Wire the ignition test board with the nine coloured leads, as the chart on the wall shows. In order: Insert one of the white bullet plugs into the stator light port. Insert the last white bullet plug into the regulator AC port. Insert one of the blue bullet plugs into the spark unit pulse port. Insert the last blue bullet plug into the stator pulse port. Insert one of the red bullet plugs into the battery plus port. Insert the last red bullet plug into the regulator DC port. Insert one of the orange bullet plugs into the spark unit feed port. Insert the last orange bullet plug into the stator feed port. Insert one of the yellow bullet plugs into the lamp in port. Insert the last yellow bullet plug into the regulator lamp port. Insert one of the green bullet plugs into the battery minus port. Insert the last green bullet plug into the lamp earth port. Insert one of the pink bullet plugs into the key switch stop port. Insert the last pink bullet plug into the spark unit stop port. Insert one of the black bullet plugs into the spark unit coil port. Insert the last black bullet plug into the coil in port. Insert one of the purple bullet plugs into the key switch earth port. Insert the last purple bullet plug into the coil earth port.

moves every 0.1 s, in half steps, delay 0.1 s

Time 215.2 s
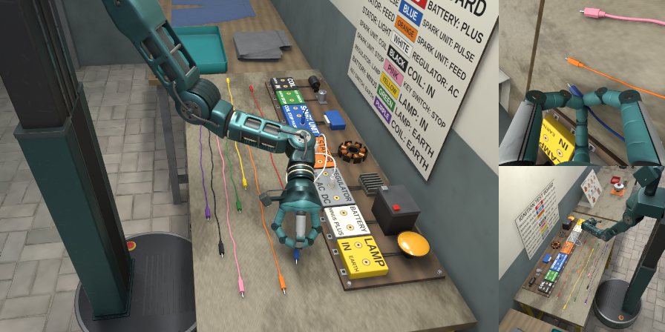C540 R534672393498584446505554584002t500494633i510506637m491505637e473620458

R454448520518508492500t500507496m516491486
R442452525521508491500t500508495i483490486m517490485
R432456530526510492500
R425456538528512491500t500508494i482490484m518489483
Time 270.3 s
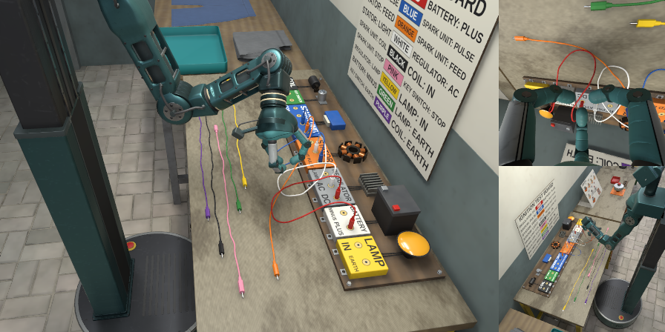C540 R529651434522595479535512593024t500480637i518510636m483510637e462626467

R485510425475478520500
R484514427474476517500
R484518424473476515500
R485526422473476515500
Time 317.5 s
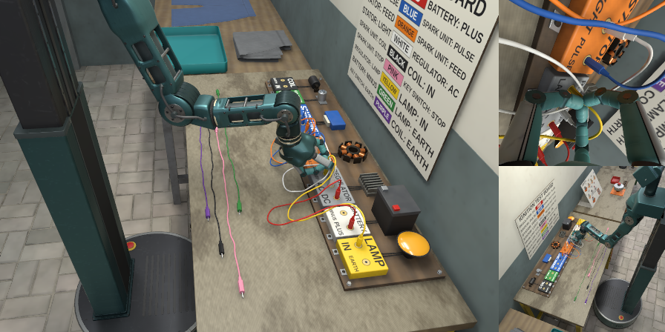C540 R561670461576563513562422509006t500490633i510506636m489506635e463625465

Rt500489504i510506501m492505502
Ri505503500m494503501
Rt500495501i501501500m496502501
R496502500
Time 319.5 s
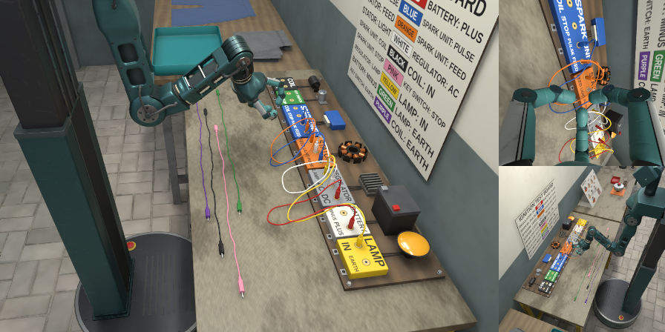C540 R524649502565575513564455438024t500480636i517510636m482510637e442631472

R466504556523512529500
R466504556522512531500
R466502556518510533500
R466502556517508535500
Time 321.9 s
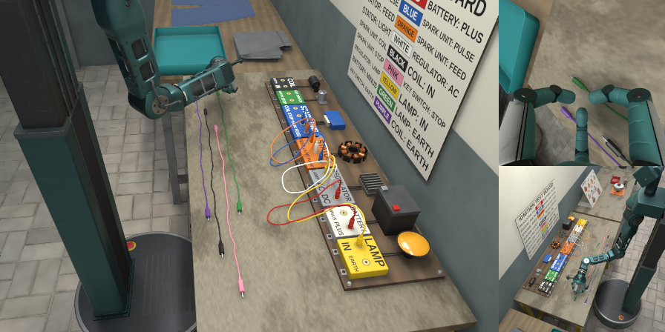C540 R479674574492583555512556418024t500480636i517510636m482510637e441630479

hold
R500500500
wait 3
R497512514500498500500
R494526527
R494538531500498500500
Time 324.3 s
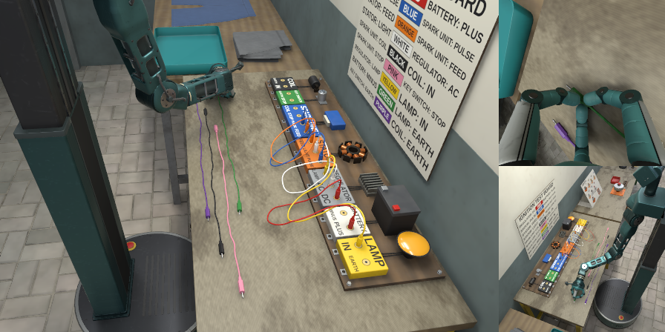C540 R478684581491583555513556418008t500487636i510506637m489506637e445629485

Rt500504498
R500496500i495497496m505497496
R500486500i494497496m506497496
R500476500i493496495m507496495
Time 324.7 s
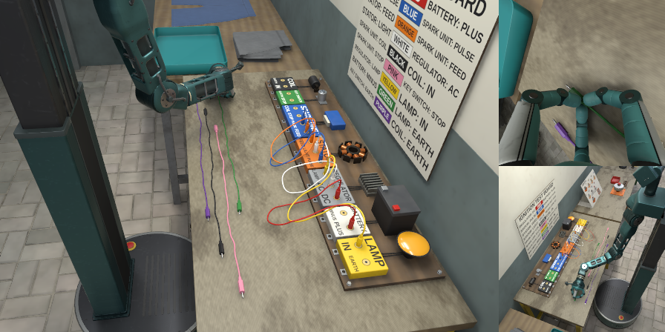C540 R478683581491583555513556418006t500490634i510506636m489506636e445629485

R498470499t500502500m507496495
R498468499t500502499i492496494m508496494
R500468500i492495493m509495494
R500480500t500503498i491495492m509495493
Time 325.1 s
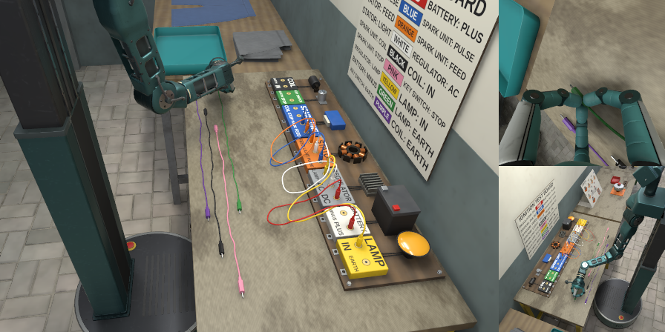C540 R477676581491583555513556418005t500491635i510506636m490506636e444629484

Ri490495492m510495493
Ri489494492m511494492
Rt500503499i488494491m511494491
Rt500505498m511494492
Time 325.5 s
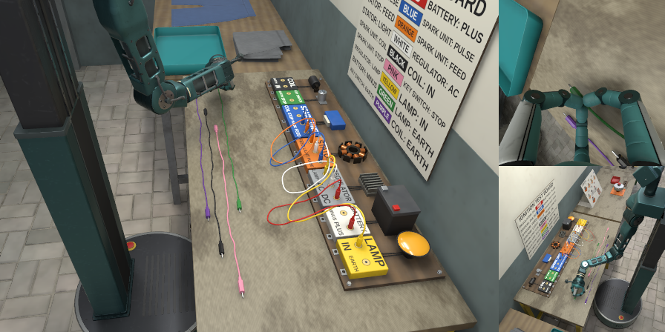C540 R477676581491583555513556418003t500493633i509505636m490506636e444629483

R500494500t500505497i488493491m512493491
R503470495499496497500t500506497i487493490m513493490
R508444486499490495500i486492489m514492489
R517424470494486490500t500506497i485492488m515492488
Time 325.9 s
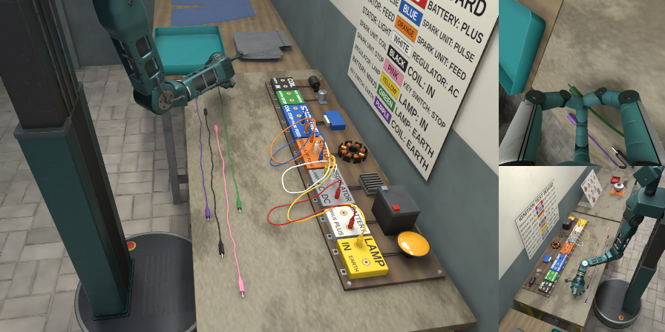C540 R478670579491583554517555418002t500494633i509505637m490506636e444629483

R527418453492484486500t500507496i485491487m515491487
R537426436487484483500i484491486m516491486
R544440424483482481500t500508495i483490485m517490485
R550456413481480480500
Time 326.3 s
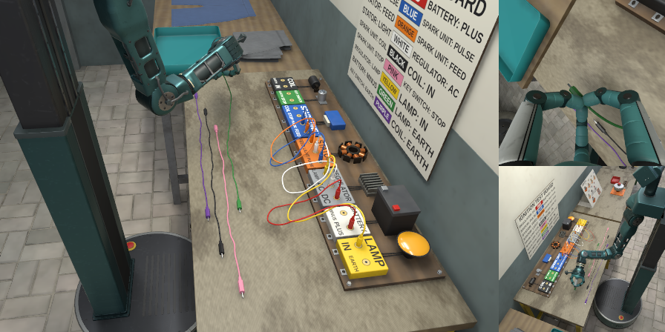C540 R485655567495588547532546417002t500494633i509505637m491505637e446629482

R553466408481480480500
R552476405483480481500
R552484405483480481500
R553488403487482479500
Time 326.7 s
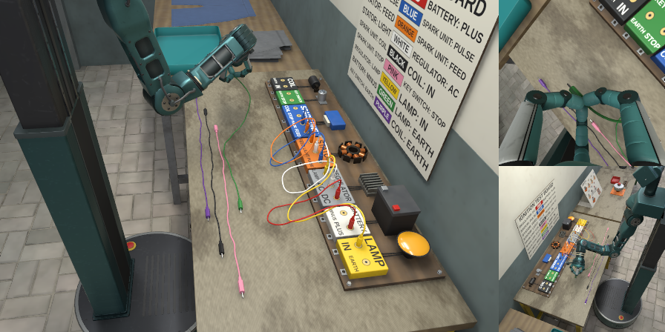C540 R495650548502593536549531418001t500494633i509505637m491505637e451628481

R553490403489486475500
R551494402491490472500
R550496404491496467500
R546498411491500463500
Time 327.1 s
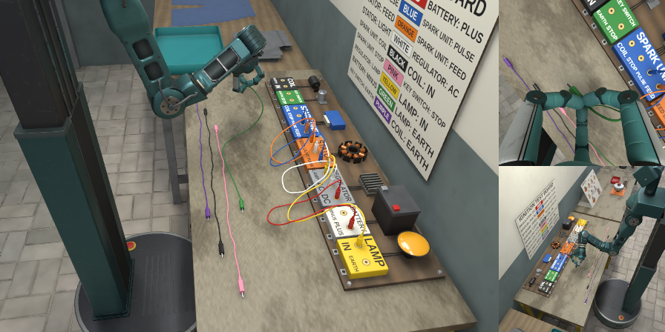C540 R506648528518593531559515421001t500494633i509505637m491505637e451629477

R542498418492502461500
R539498423490500462500
R539498428487500463500
R537500431484498463500
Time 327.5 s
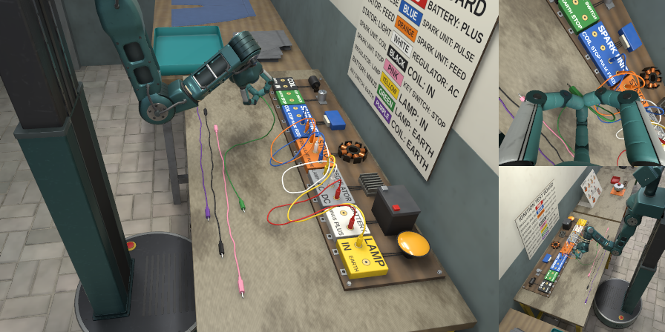C540 R515648511543587525560494420001t500494633i509505637m491505637e445630473

R535500435481496464500
R532498435479494468500
R534498436476494470500
R535498435475492472500
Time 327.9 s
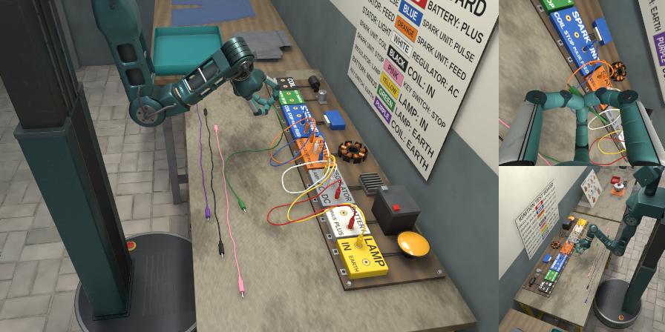C540 R523647498561577516559469425001t500494633i509505637m491505637e441631471

R535498435474490473500
R536498433473490475500
R536498433470488476500
R538496430468486479500
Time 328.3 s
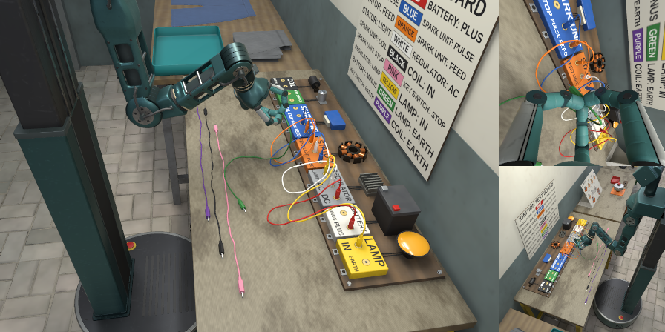C540 R530647484574567508556445438001t500494633i509505637m491505637e441631470

R539496428469486482500
R541496424469484485500
R543498421468482487500
R546496416467480490500
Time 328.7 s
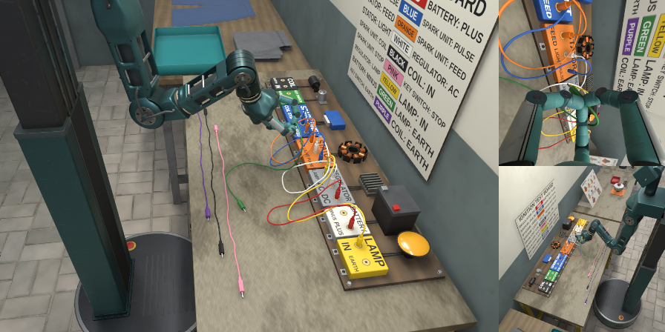C540 R539646468580560503555428459001t500494633i509505637m491505637e445630468

R548496412467480493500
R551496407470478497500
R553498403472478500500
R554500402475478507500
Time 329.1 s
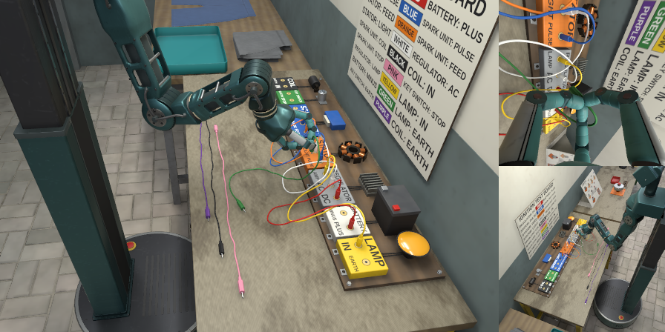C540 R549645449582558504558420484001t500494633i509505637m491505637e457627463

R553506403480480511500
R551516407484480516500
R549530415487482518500
R543548433491486516500
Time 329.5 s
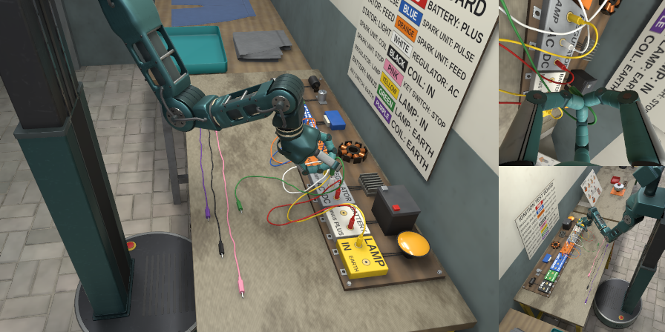C540 R560649430575566508566425503001t500494633i509505637m491505637e472619452

R538564453492488509500
R530570476494490503500
R524564491496494500500
R512540500
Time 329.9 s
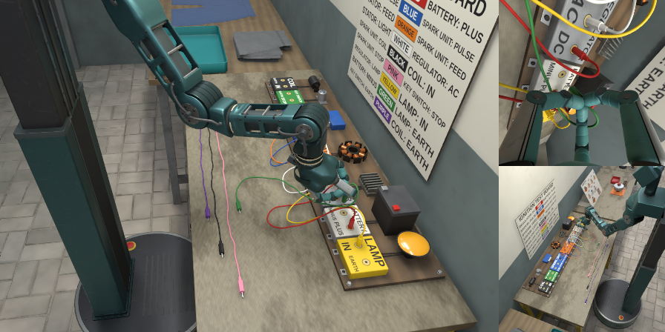C540 R566662423571570511569428511001t500494633i509505637m491505637e478614448

hold
hold
hold
hold
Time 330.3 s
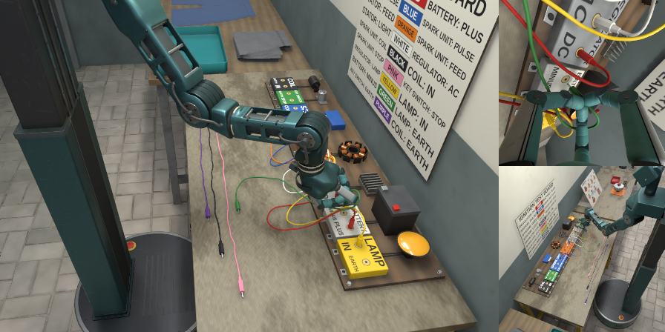C540 R567664423571569511569428511001t500494633i509505637m491505637e479614448

R502500501
hold
hold
hold
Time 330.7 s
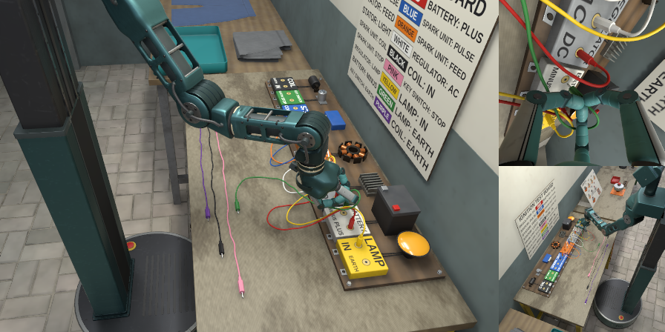C540 R567664423571569511569428511001t500494633i509505637m491505637e479614448

hold
hold
hold
R502504501503498499500
